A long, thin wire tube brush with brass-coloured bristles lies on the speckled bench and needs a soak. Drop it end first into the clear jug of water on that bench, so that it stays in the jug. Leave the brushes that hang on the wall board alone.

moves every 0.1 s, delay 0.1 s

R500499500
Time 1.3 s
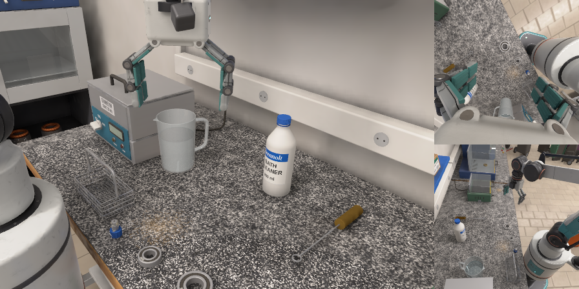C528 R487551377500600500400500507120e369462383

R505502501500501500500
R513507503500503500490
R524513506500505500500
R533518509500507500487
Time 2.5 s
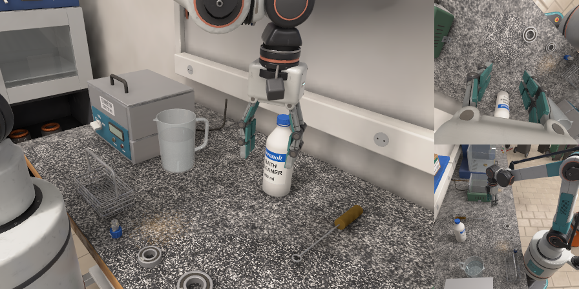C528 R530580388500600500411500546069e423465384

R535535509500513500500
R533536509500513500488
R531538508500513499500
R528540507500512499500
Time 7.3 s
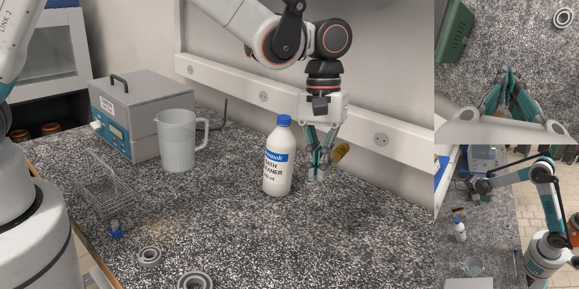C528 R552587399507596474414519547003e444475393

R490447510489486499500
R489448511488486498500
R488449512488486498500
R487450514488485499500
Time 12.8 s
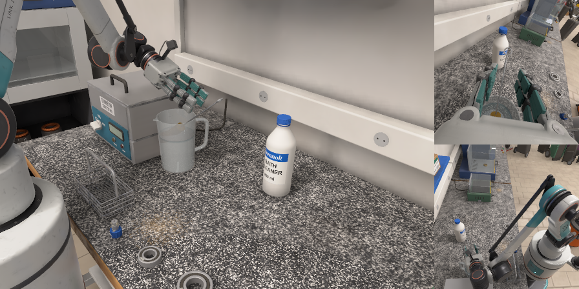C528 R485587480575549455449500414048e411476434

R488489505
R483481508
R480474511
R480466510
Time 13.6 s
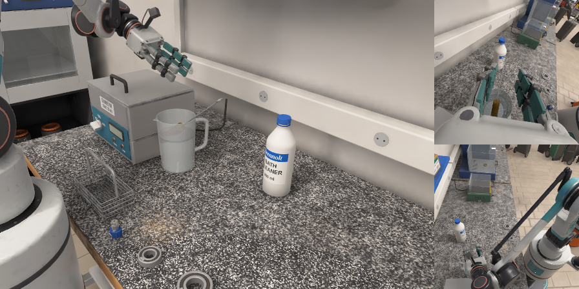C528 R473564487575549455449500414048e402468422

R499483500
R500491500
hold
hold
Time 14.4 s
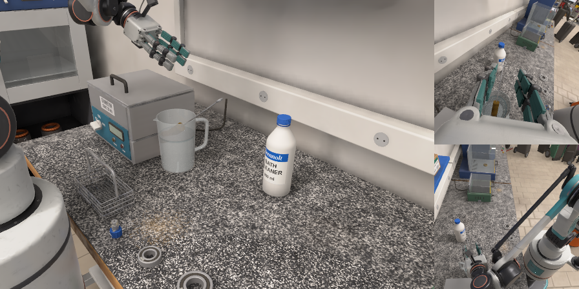C528 R472560488575549455449500414048e401467419

hold
hold
hold
hold
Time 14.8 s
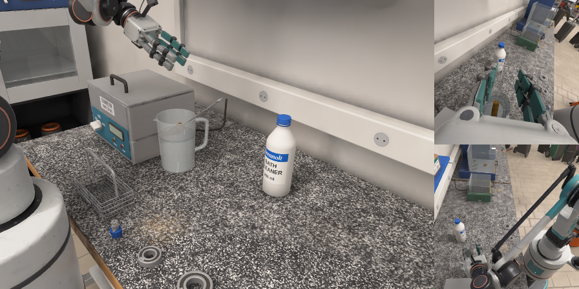C528 R472560488575549455449500414048e401467419

hold
hold
hold
hold
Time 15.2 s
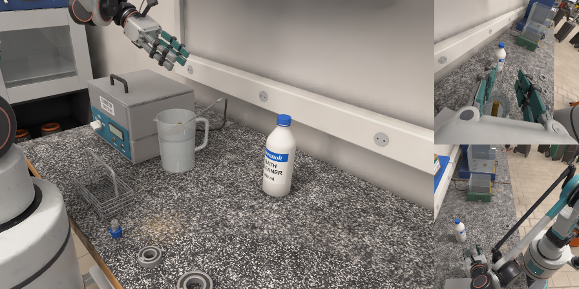C528 R472560488575549455449500414048e401467419

done
